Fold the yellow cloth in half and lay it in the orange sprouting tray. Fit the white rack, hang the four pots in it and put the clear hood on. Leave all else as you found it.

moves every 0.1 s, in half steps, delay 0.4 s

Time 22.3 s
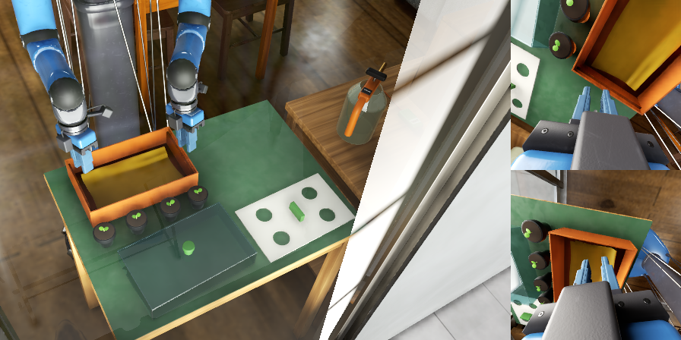C551 R425781463507599487420513558022e387741541 L494782488509598483420517557022e488741576

R506494467499468503500 L578496468493466503500
R507494469498468505500 L578494468491466504500
R507494469498468505500 L576494469491466504500
R505494470498466505500 L576496469491466504500
R504492468497466503500 L575496467492466506500
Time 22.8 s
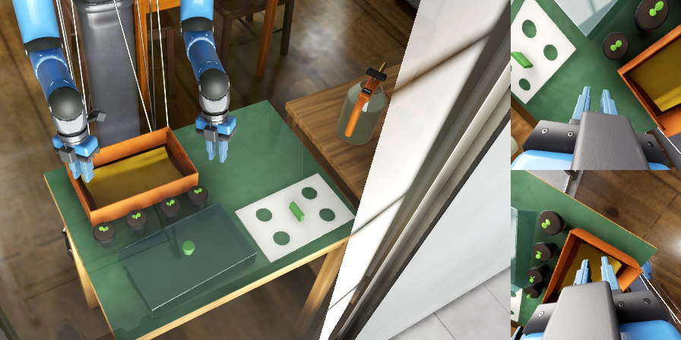C551 R427779455507599488406511532022e391742534 L513781480512597480406517530022e490741569

R506494467499468503500 L575494467492468506500
R506494467500468504500 L578494468491468504500
R506494467498468505500 L578496468491466504500
R506494467497468503500 L576494469492466506500
R506492467497466503500 L576494469492468506500
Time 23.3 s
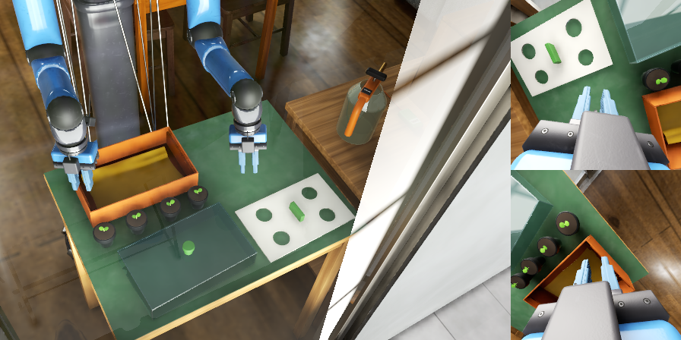C551 R428778446507599488400507501022e394741525 L535780470514596477401513496022e496738558

R507492469498466505500 L576498469490468506500
R507494469498468505500 L574506469490468506500
R506496472499472503500 L567528472492472506500
R503496477499478503500 L554548478493476503500
R501496487498486501500 L531550487496486502500
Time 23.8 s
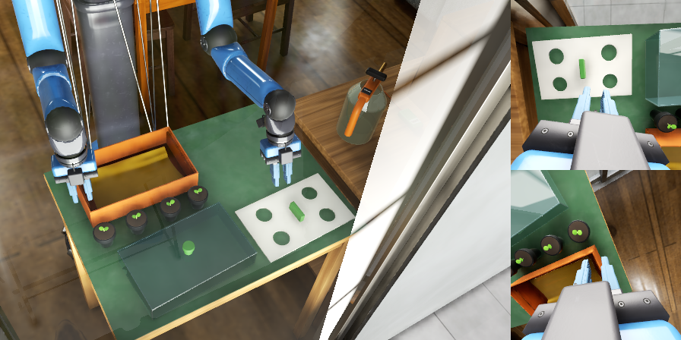C551 R430776436506599489406502466022e398739514 L558779460516595473408505462022e509732545

L509540496498496501500
L500522500
R499498503500500500500
L498498501
R502500499
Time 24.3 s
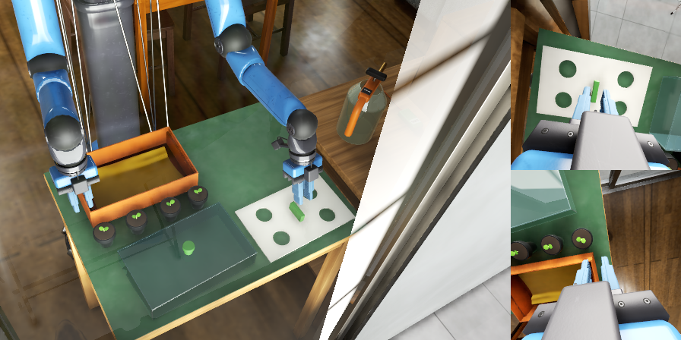C551 R431775431506599489413500450022e400738510 L570789455518594472416500446022e516726539

L500502500500500500518
L498512501
L496524502499500498500
L495534504
L495540504
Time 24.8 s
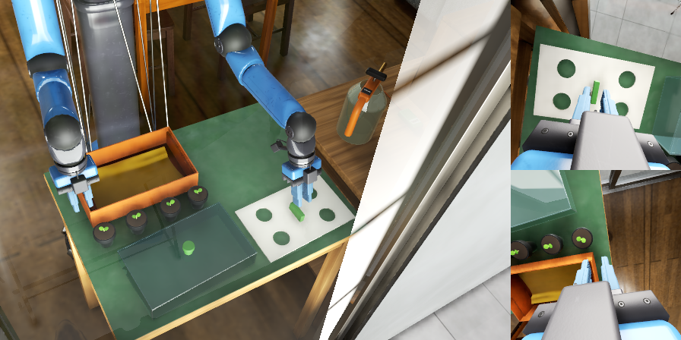C551 R431775431506599489413500450022e400738510 L570790455518594471416499446022e516726539

L496540502
L498538501
L500530500
L500522500
L500510500
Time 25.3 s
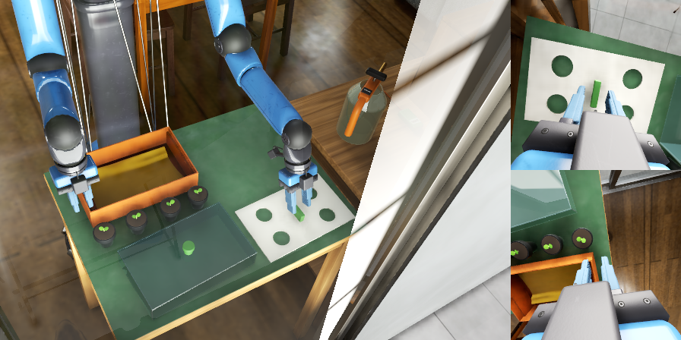C551 R431775431506599489413500450022e400738510 L569800456519594471416500446040e516726538

hold
hold
hold
hold
hold
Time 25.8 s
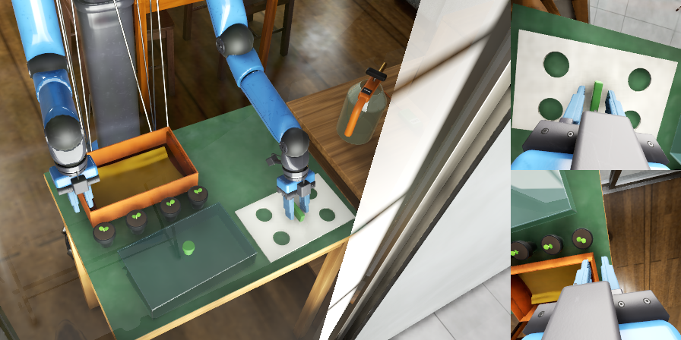C551 R431775431506599489413500450022e400738510 L569805456519594471416500446040e517724536

L498500501
L497500499
hold
hold
hold
L500500500500500500460
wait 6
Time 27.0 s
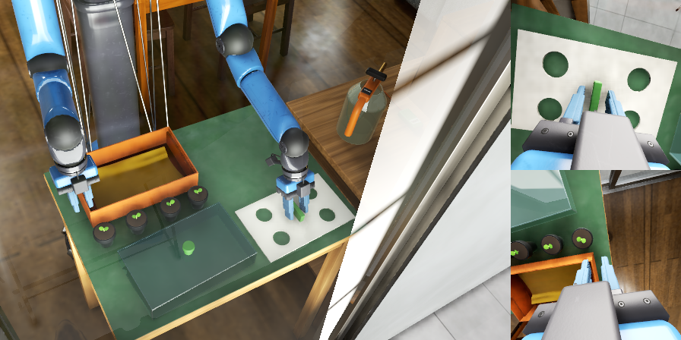C551 R431775431506599489413500450022e400738510 L569805456519594471416500446040e517724536

hold
hold
hold
L501488502
L501468502
L496440500
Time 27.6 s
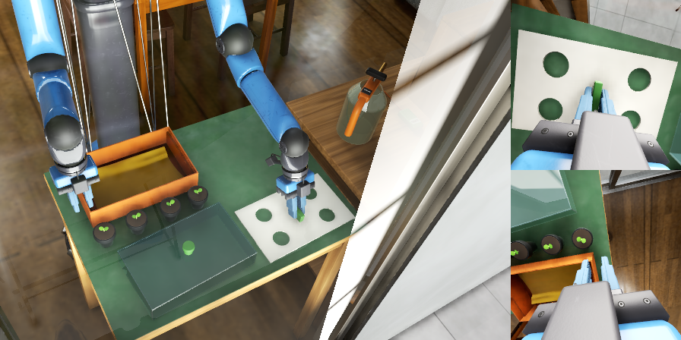C551 R431775431506599489413500450022e400738510 L569805456519594471416500446017e517724536

R498498501 L486420502
L467414505
L446422510
L426442514503502501500
L409466516
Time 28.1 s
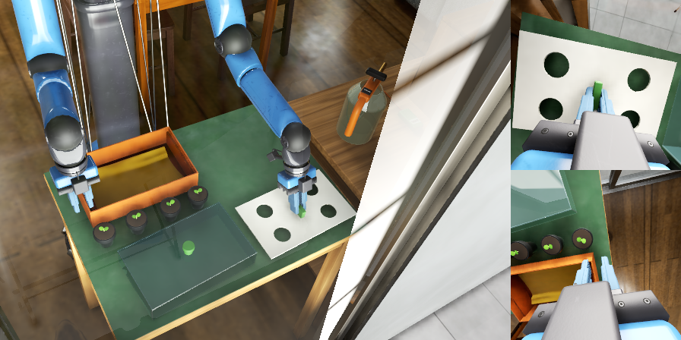C551 R432775431506599489413500450022e400738510 L568796456518594471416500446014e514727540

L400486515501500502500
L397496517502500504500
L395498518502502504500
L395500518
L395500518501502502500
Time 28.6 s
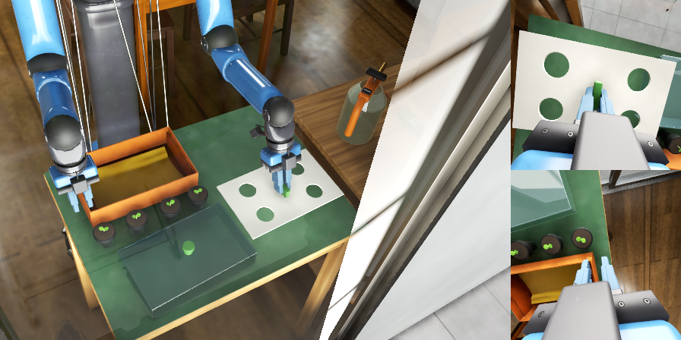C551 R431775431506599489413500450022e400738510 L549780459518594472415500447014e503734548

L396500520502502504500
L395500518502502504500
L397500517502502504500
L397500517
L395500518502502504500
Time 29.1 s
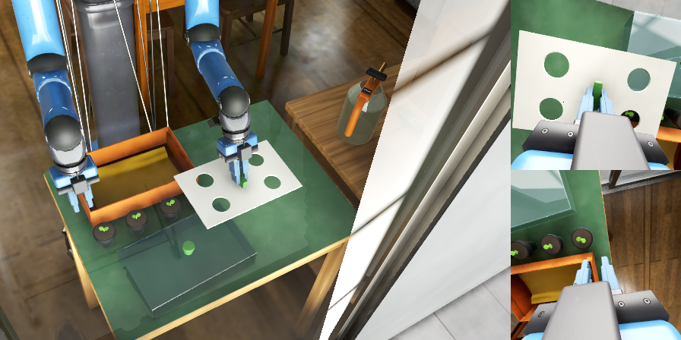C551 R431775431506599489413500450022e400737510 L521780464516595473415499447014e492738558

L395498518
L397498519
L397500519502502504500
L397500517
L398500516502502504500
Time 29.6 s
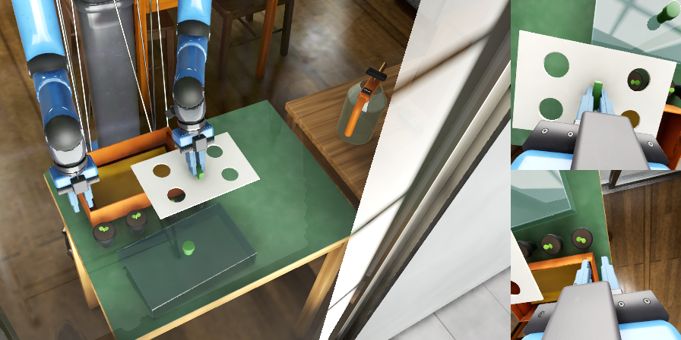C551 R431775431506599489413500450022e400738510 L495780468513595473414498448014e487740563

L404502514
L420506511
L444510510
L467508505
L487502501501500502500
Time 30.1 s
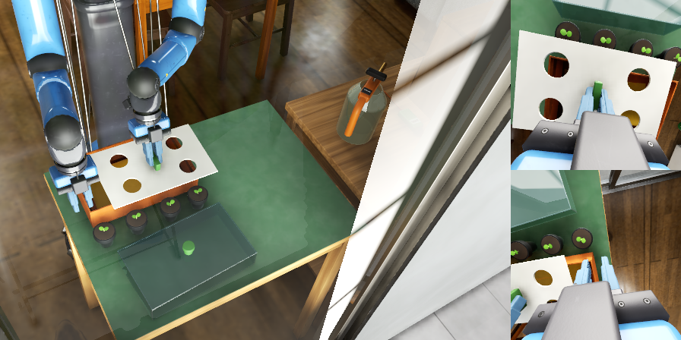C551 R431775431506599489413500450022e400738510 L467781474511596474414496449014e482740564

hold
hold
hold
hold
hold
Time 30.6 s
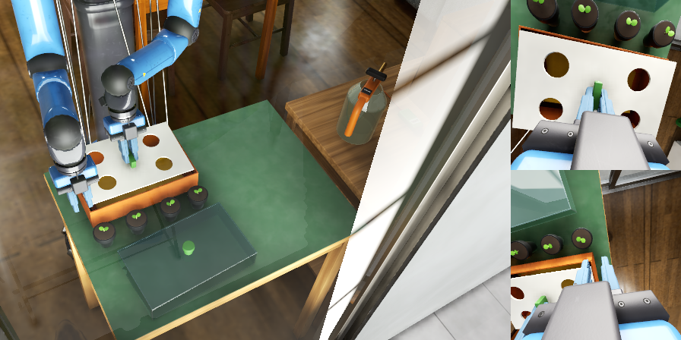C551 R431775431506599489413500450022e400738510 L453783476510596475414496449014e479739562

L501498502
hold
L501498502
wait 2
L498500501
L498504501498502501500
L498506501
L500508500
L500508500
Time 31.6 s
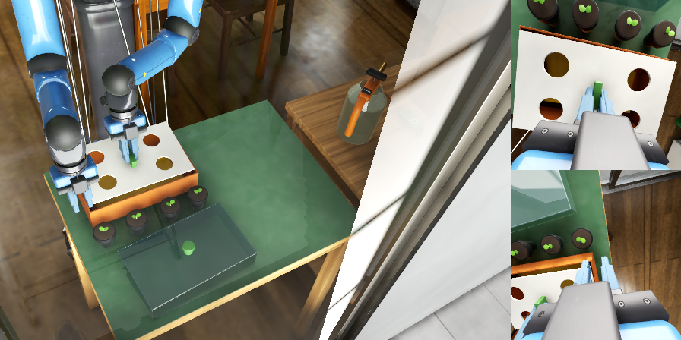C551 R431775431506599489413500450022e400738510 L453783476510596475414496449014e479739563

L502508499
L506506498
L508502499
L508500499
L508502499499500498500
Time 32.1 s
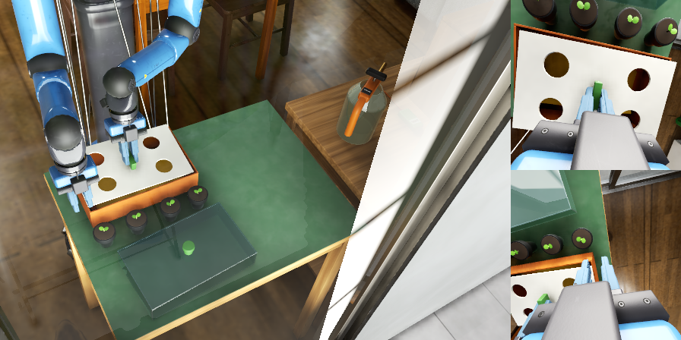C551 R431775431506599489413500450022e400738510 L453785476510596474413495450014e480740563

L506506500501500497500
L502508499500500496500
L500508500500500496500
L500508500500500496500
L500506500498500496500
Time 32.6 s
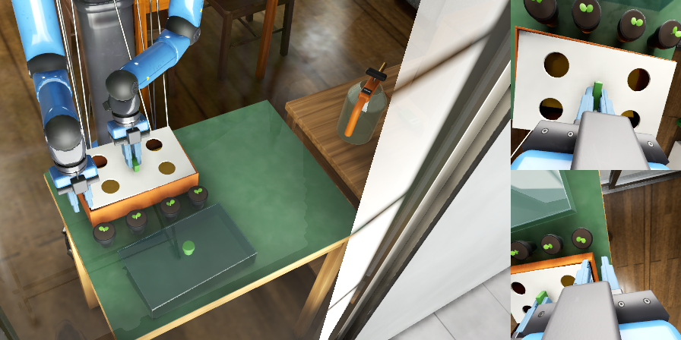C551 R431775431506599489413500450022e400738510 L455787475510596474413496450014e480740563

L500506500496500495500
L501508502494500496500
L499508503495500498500
L498506501497502497500
L498506501
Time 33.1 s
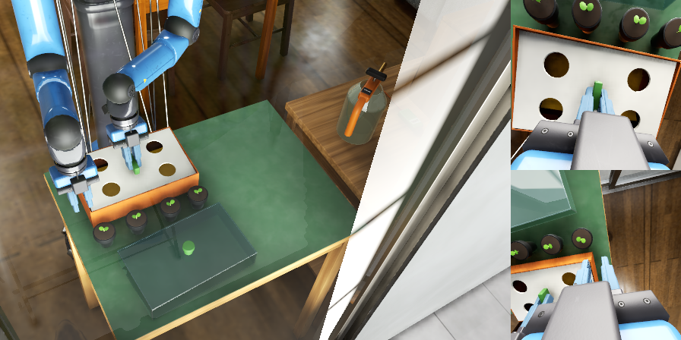C551 R431775431506599489413500450022e400738510 L455789475514595474413499450014e480739563

L498508501497500499500
L496508502
L495510504
L500498500500500500500
L503498501
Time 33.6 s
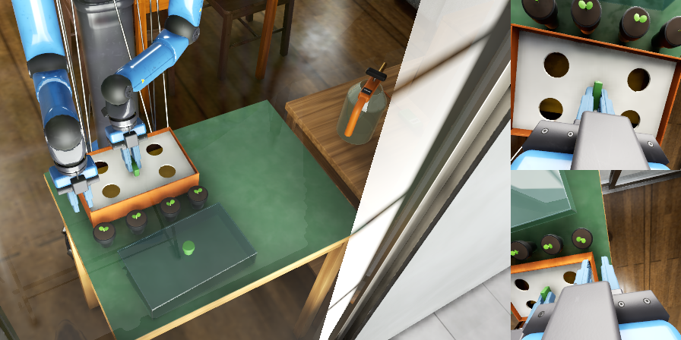C551 R431775431506599489413500450022e400738510 L455791475517594470413500450014e480740564

hold
hold
hold
hold
R500498500500500500540 L500500500501500502540
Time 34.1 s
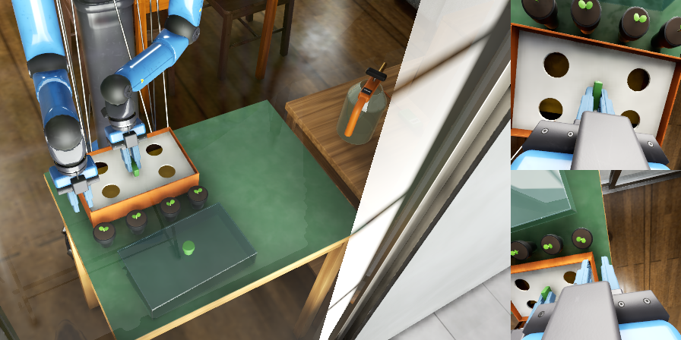C551 R431775431506599489413500450022e400738510 L455791475517594470413500450014e480740565

R500500500500500500540 L500500500501500502540
R500500500500500500540 L498500501500500500540
R500500500500500500540 L498500501500500500540
R500500500500500500528 L500500500501500502540
L500500500501500502537
hold
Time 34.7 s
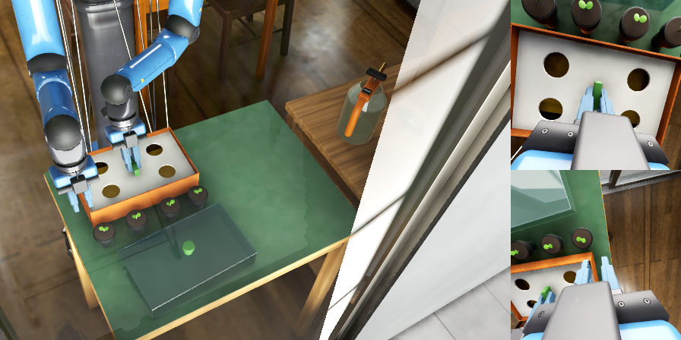C551 R431775431506599489413500450034e400737510 L455791475517594470413500450014e480740565

hold
hold
hold
L503496501
R503500501 L506478498502502499500
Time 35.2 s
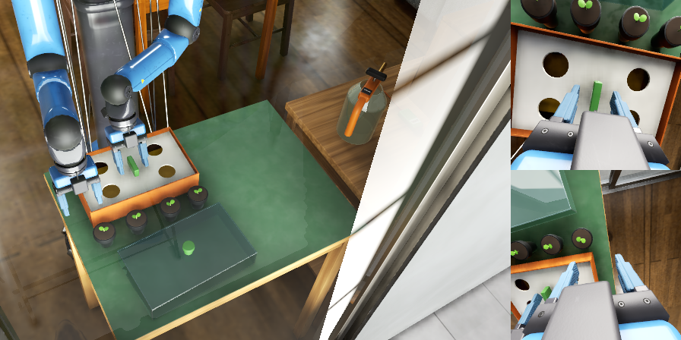C551 R431775431506599489413500450070e400737510 L455791475516594470413499450066e480740565

R506500500 L511462489504506498500
R511504495 L529458471509514501500
R519508494 L548462454512524502500
R525510492 L556476447514528503500
R525510492 L558490446516528502500
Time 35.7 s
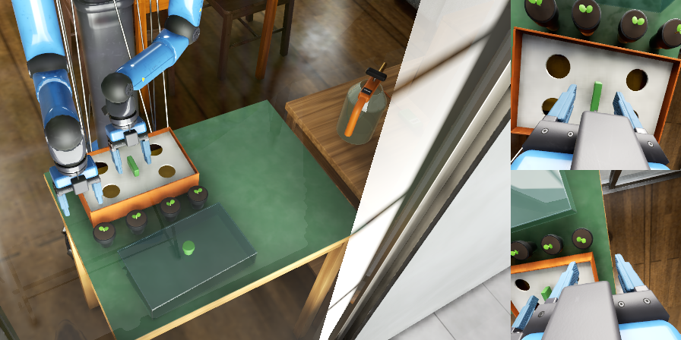C551 R432775431506599489413500450070e400737510 L455788475516594471413500452070e480740565

R525510492 L558494446514530503500
R523512493 L557496448513530505500
R523516493 L555504449513530505500
R521524493 L553512450510528504500
R516532496 L537522465506518504500
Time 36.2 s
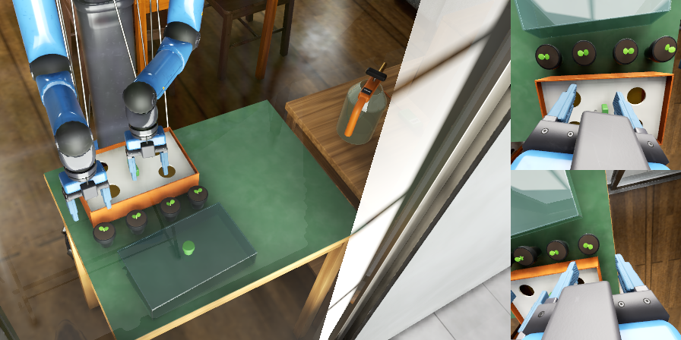C551 R437778429506599489413500450070e402737507 L469781462508598480404503474070e481737553

R509532496 L520526481503510501500
R504518498 L506516493
R501504502 L500504500
L499500503500500500500
hold
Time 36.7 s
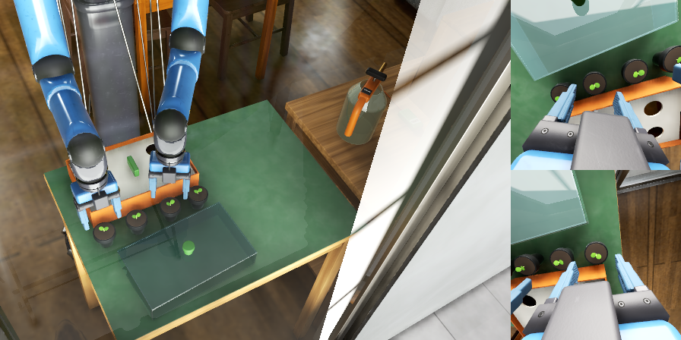C551 R443786427506599490413500450070e404735505 L482786449500599489400500498070e486730536

R499502498 L500502500
R498512496 L500512500
R498524496501502502500 L500524500
R498536496 L499536498
R498542496 L499542498
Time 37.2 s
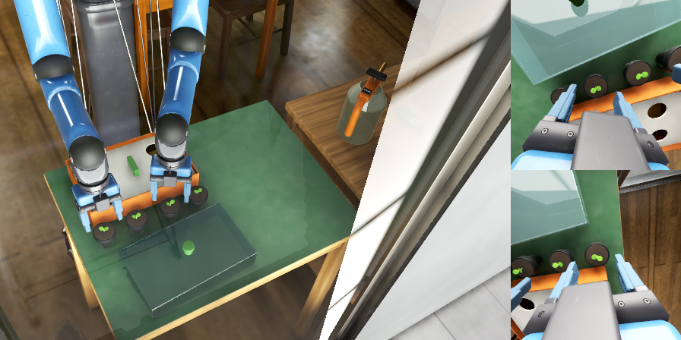C551 R443786427506599489413500450070e404735505 L482787449500599489400500498070e486729536

R499538498 L500536500
R500526500 L501524502
R501512502 L500512500
R501504502
hold
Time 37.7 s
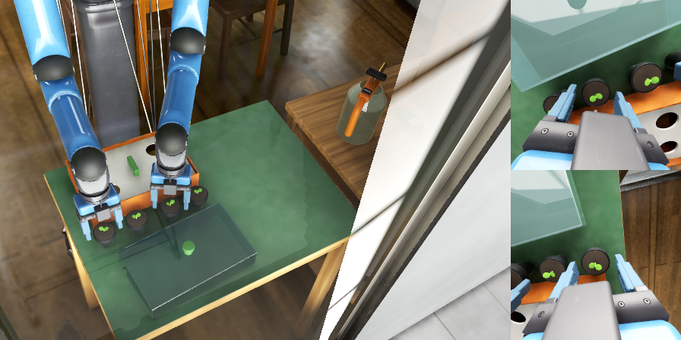C551 R442795426505599490413500451070e405735504 L482795449500599489400500498070e486729535

hold
R500498500500500500474 L499500503500500500474
hold
L500500500
hold
hold
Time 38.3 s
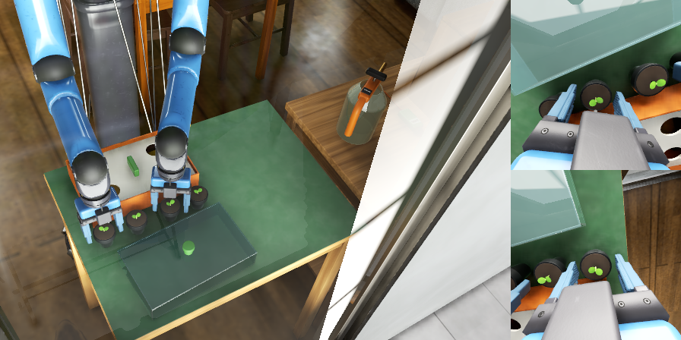C551 R443798426505599490413500451070e405735504 L482798449500599489400500498070e486729535

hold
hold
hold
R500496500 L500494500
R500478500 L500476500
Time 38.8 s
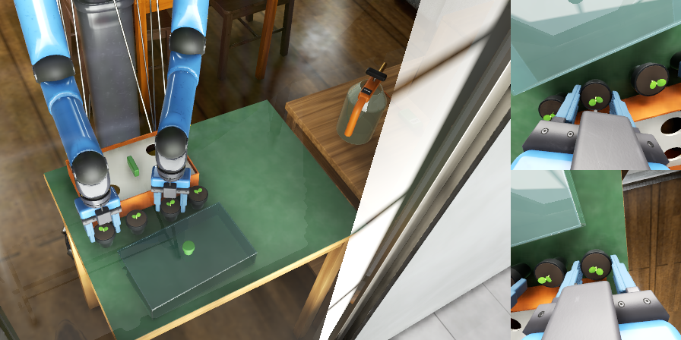C551 R443798426505599490413500451054e405735504 L482798449500599489400500498054e486729535

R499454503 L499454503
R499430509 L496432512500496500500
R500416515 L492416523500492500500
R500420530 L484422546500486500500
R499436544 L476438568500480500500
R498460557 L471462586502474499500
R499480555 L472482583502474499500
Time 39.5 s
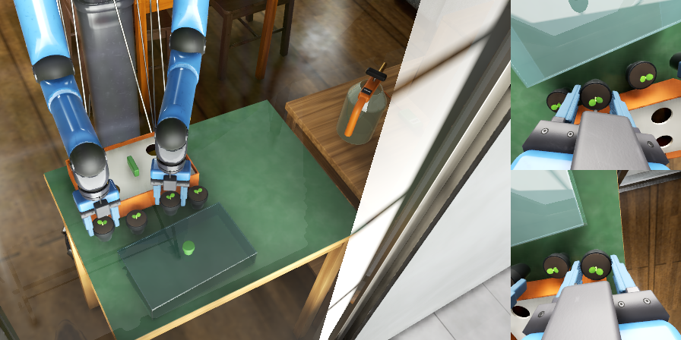C551 R443786427506599489413500451054e405735505 L482786450500599488400500496056e485731538

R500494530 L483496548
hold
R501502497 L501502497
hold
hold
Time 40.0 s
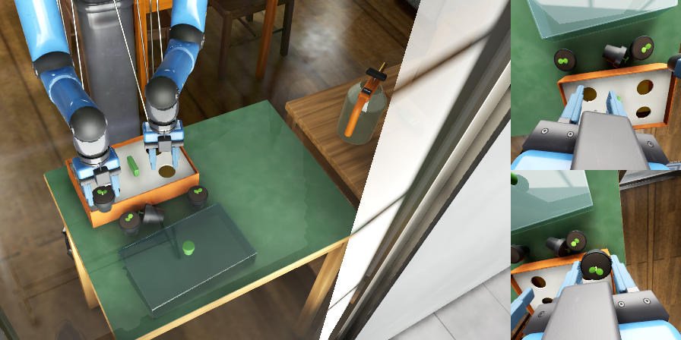C551 R442774439505599489413499451054e402738512 L476774468503599488402500478044e484737551

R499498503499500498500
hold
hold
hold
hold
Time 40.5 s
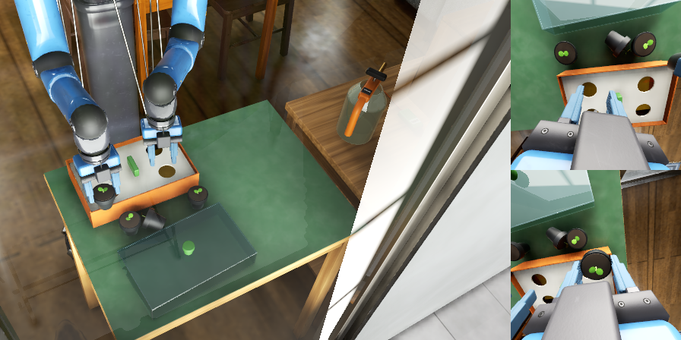C551 R442774439506599490413500451054e402738513 L475774469503599489403500477044e484737552

R501500517 L524500490500492500526
R500500537 L551500483500482500500
R498500553 L576504475500476500500
R499500561 L589512470500472500500
R500504556 L582530473500472500500
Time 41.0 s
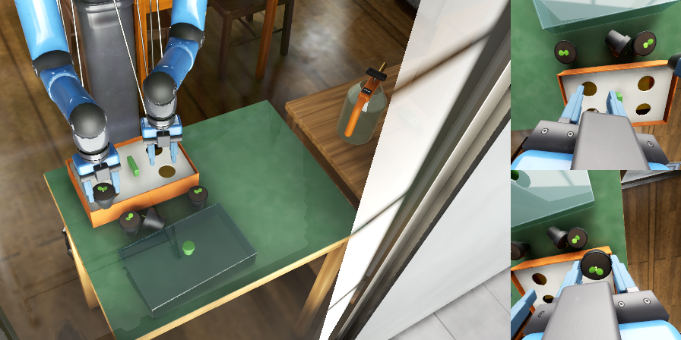C551 R442774440506599490413500451054e402738514 L476774469503599489403500476044e484737552

R499506544 L563548478500478500500
R500506526 L536552487499488498500
R500506511 L513542495
L502524499497498499500
hold
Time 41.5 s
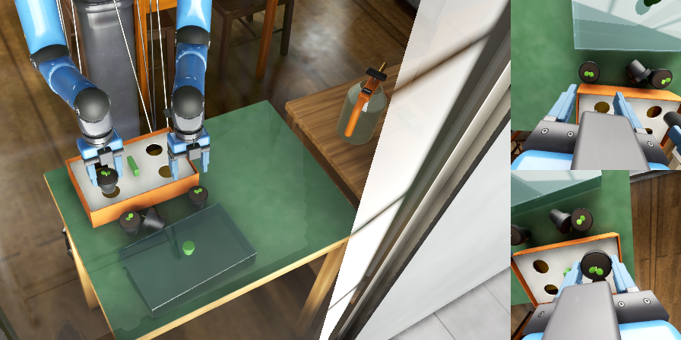C551 R442774453506599489413500451054e397741523 L495778462505599490410500456070e489735546

L498500501500500500500
hold
R500500500
R500502500 L500502500
R498516501500498500500 L500510500
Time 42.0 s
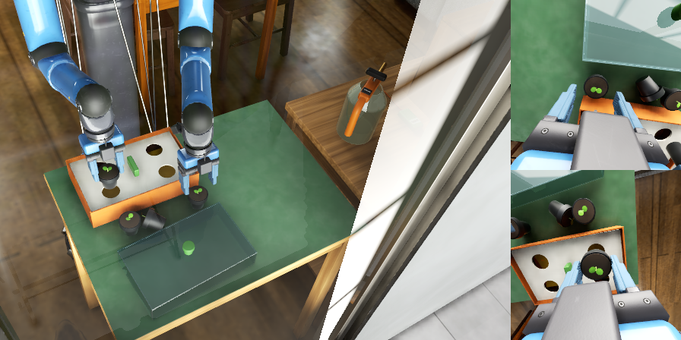C551 R442775457506599490413500451054e396741526 L500787460506599489413500450070e490735546

R498532501 L499520498
R500546500 L499528498
R500554500 L501534497
R501552502 L502532499
R500544500 L500526500
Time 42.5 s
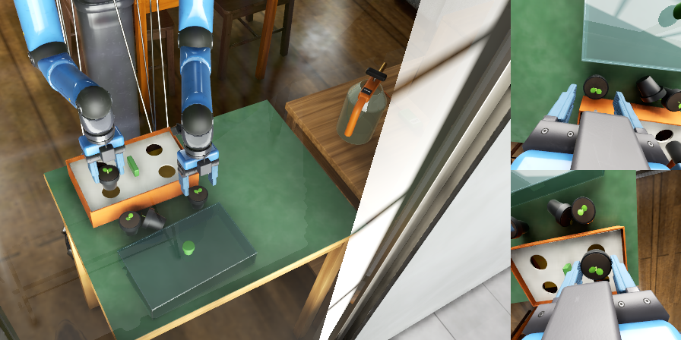C551 R442778457506599490413500450054e396741526 L500788460506599490413500450070e490735546

R500530500 L498520501
R500516500 L500512500
R501508502
hold
hold
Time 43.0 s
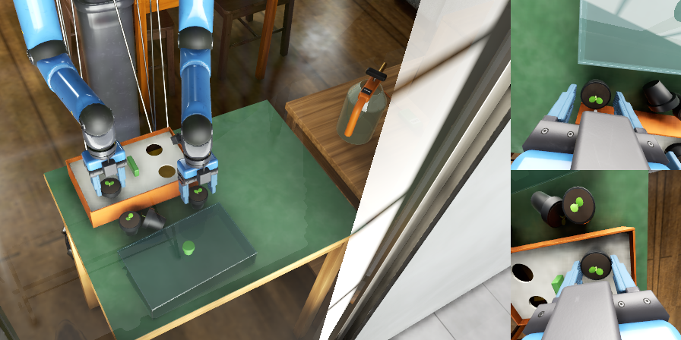C551 R442791457506599490413500450054e394741529 L500797460506599490413500450070e490734545

hold
hold
R500500500
hold
hold
hold
R500500500500500500510 L500500500500500500474
R500500500500500500509
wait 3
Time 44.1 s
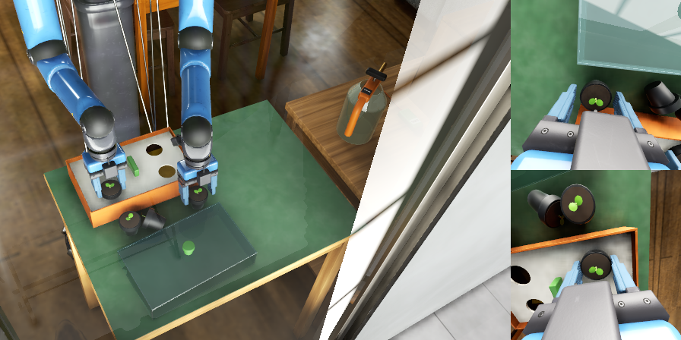C551 R442793457506599490413500450054e394741529 L500798460506599490413500450070e490734545

hold
hold
hold
R500498500 L498498501
R500490500 L498480501
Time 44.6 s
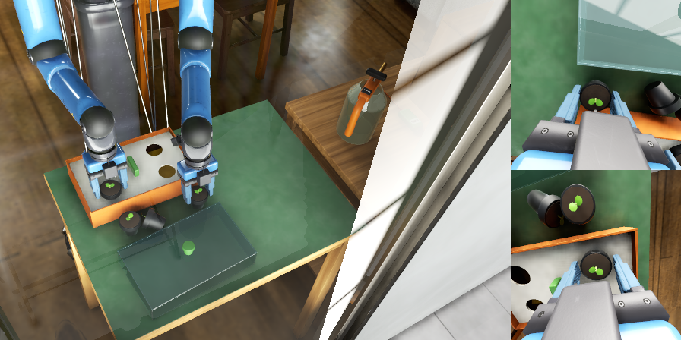C551 R442793457506599490413500450063e394741529 L500798460506599490413500450055e490734545

R500478500 L501458502
R502462499500504500500 L496432506
R504450494502508499500 L489414511
R510450487504516500500 L477418523
R513456479504526500500 L465432536
R517470473506532500500 L459458543
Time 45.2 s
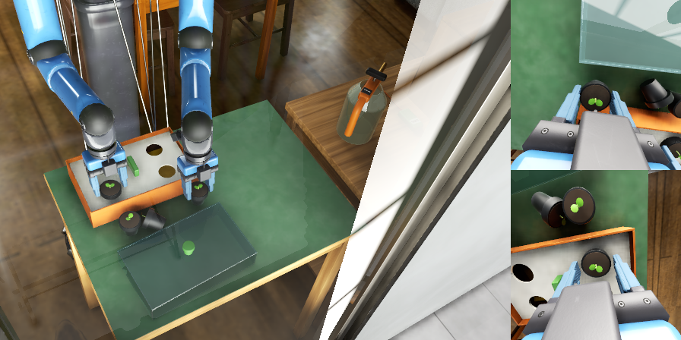C551 R442788456506599489413500451063e395741528 L499789460506599489413500450054e490735546

R519484473506536500500 L458482545
R519490473506536500500 L456496546
R519492473504534500500 L456500546
R519492473504534500500 L456500546
R520492474504536500500 L456500546
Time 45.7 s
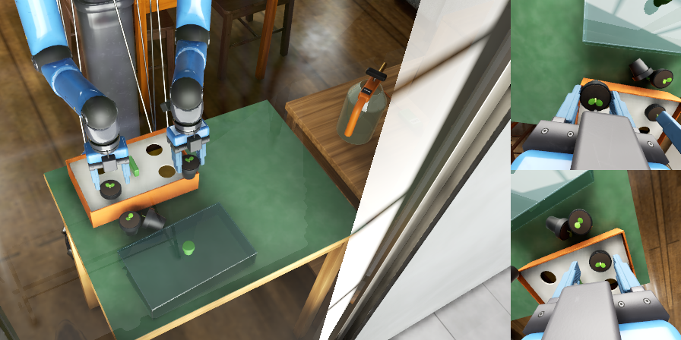C551 R446778450504600493403502475063e401740519 L490774470506599489413500450054e487737553

R519492473504536500500 L456500546
R519492473504534500500 L456500546
R519496473504534500500 L456502546
R517502473504534500500 L456502544
R516524476503532501500 L460502540499500503500
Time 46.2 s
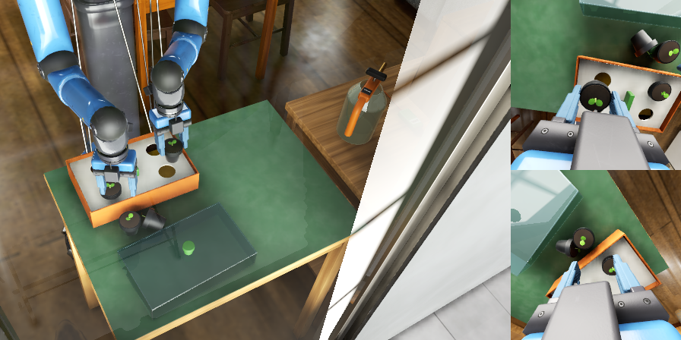C551 R451776444502600496400502505063e406737511 L479774481506599490413500450054e485740562

R514548481503526501500 L468506533
R510550487500516500500 L481506521
R504542494500506500500 L492504508
R500524500
R500508500 L498502501
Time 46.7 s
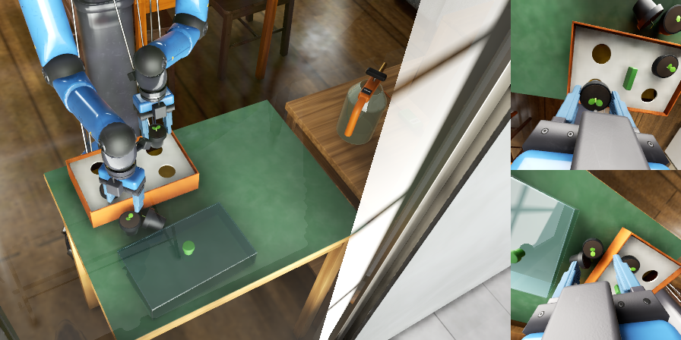C551 R456781436500600500408500538063e412732502 L467775494506599489413499450054e485741573

hold
hold
L501498502
hold
R500504500 L500506500
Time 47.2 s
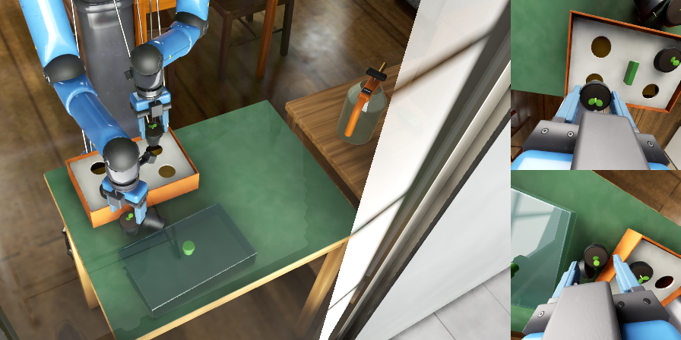C551 R457787435500600501409500541063e412732501 L466775495505599489413499450054e485741574

R498512501 L502520499501500497500
R498522501498502501500 L503536501
R499530498 L501550502
R500534500 L501554502
R500532500 L501550502
R500526500 L500540500
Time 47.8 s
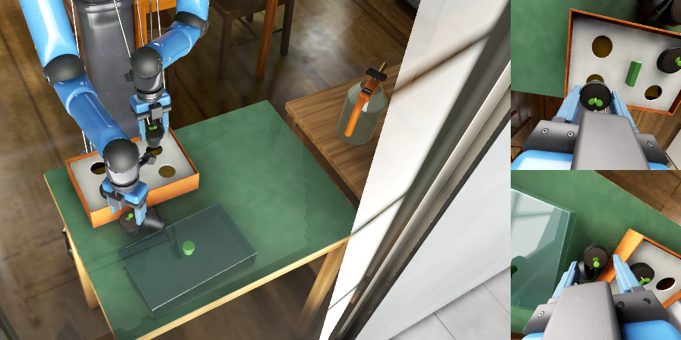C551 R457789435500600500409500541063e412732502 L466778495506599490413500450054e486741574

R500516500 L500526500
R500508500 L500514500
hold
hold
R499500503500500500481 L498500501500500500516
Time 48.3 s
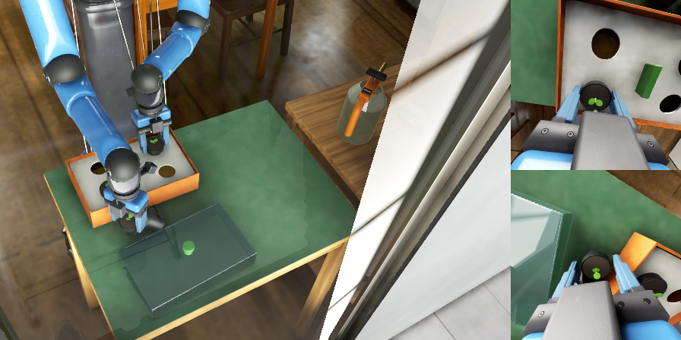C551 R457798435500600500409500541063e412732501 L467792495506599490413500450054e486741577

hold
R500500500
hold
hold
hold
hold
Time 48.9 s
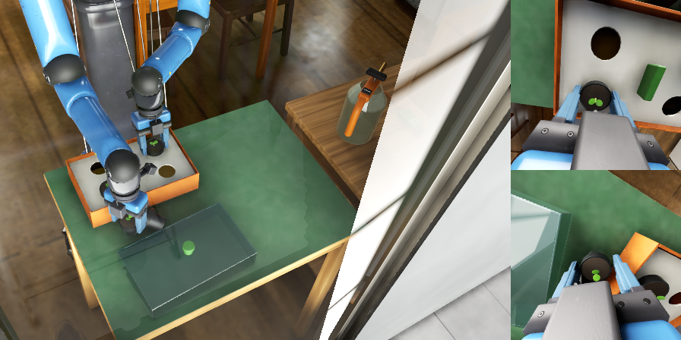C551 R457798435500600500409500541055e412732502 L466793495506599490413500450055e486741577

hold
R500498500 L501498502
R500482500 L501490502
R501460502 L500478500
R502438506500496500500 L503464503
R504422509500494500500 L508454508
R509420522500486500500 L517452515
R517428536501476502500 L527456523
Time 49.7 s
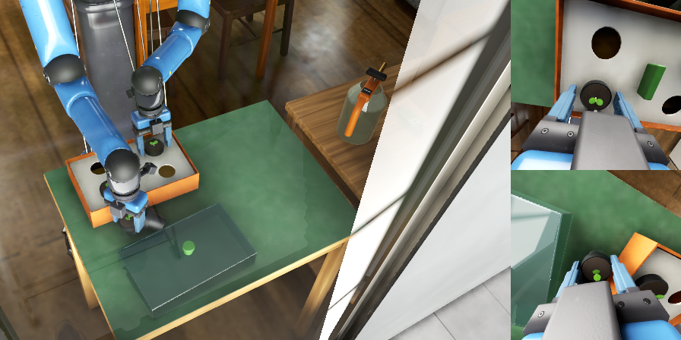C551 R457795435500600500409500541054e412732502 L467791495506599490413500450070e486741577

R523452545503472501500 L535468531
R524476548502470499500 L537480532
R524490548500468500500 L539488531
R524496548500466500500 L538492534
R524500548500466500500 L538494534
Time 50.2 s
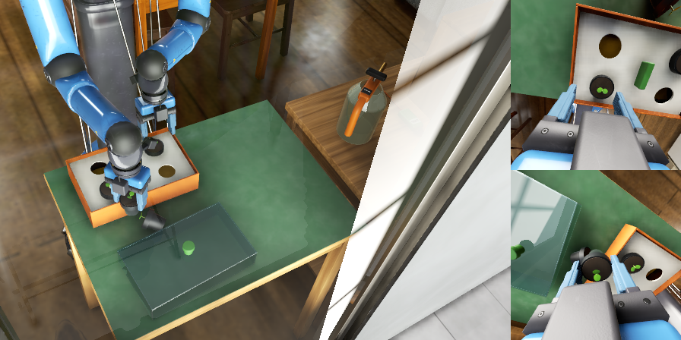C551 R460776441500600499404500528054e413733505 L471779499506599489413500450070e488742581

R524500548502468499500 L537494532
R524500548503468501500 L539494531
R524500548500468500500 L540494533
R524500548500468500500 L538494534
R524500548500468500500 L538494534
